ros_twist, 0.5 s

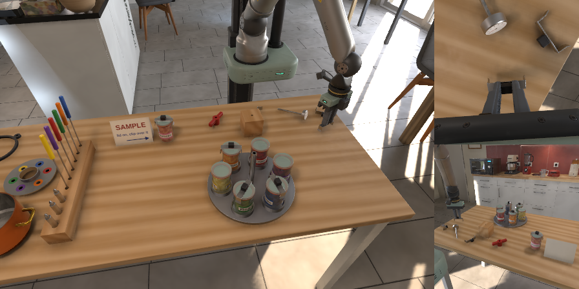R 492 181 53, 0 0 -100, -40 92 0, 17. Base. Camera 1168 -326 667, -71 10 -70, 15 99 -2

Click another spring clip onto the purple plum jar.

twist: {linear: {x: 0.095, y: -0.117, z: 0.158}, angular: {x: 0.00, y: -0.01, z: -0.23}}
gripper: {position: 0.008}
cmd_vel: {linear: {x: 0.000, y: 0.000}, angular: {z: 0.000}}
